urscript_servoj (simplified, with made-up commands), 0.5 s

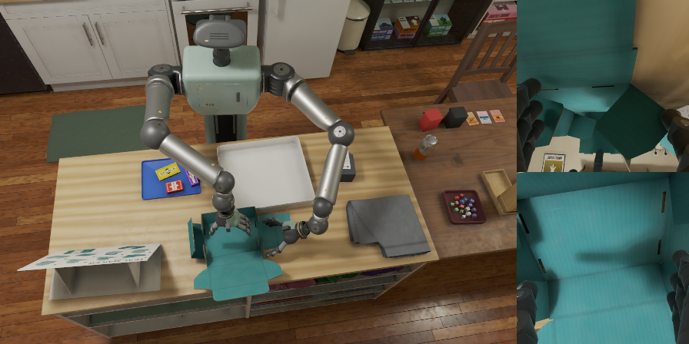R joints 109 3 -113 70 -69 22 66, 624 17 125, 8 9 -99, -6 99 8, 126, tips 0 -76 145, 23 74 147, 0 74 147, -23 74 147. L joints 92 41 -118 70 -31 51 -45, 637 173 50, -3 -76 -65, 100 -6 2, 119, tips 0 69 145, 23 -67 147, 0 -68 147, -23 -68 147. Torso joints 685. Base. Camera 1189 32 1584, -49 7 -87, 6 100 4
right: servoj([1.8978, 0.0535, -1.9734, 1.2247, -1.1959, 0.3872, 1.1530])
right: rq_move(0)
right: set_thumb([0.000, -0.076, 0.145])
right: set_index([0.023, 0.074, 0.147])
right: set_middle([0.000, 0.074, 0.147])
right: set_ring([-0.023, 0.074, 0.147])
left: servoj([1.6143, 0.7231, -2.0603, 1.2198, -0.5466, 0.8882, -0.7832])
left: rq_move(15)
left: set_thumb([0.000, 0.069, 0.145])
left: set_index([0.023, -0.067, 0.147])
left: set_middle([0.000, -0.068, 0.147])
left: set_ring([-0.023, -0.068, 0.147])
set_torso([0.685])
set_base([0.000, 0.000, 0.0000])

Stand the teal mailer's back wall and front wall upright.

right: servoj([1.9126, 0.0118, -2.0013, 1.1951, -1.2292, 0.4141, 1.1090])
left: servoj([1.6642, 0.7726, -2.0706, 1.2264, -0.5850, 0.9164, -0.7830])
left: rq_move(0)
left: set_thumb([0.000, 0.089, 0.137])
left: set_index([0.023, -0.087, 0.138])
left: set_middle([0.000, -0.087, 0.138])
left: set_ring([-0.023, -0.087, 0.138])
set_base([0.000, 0.000, -0.0003])
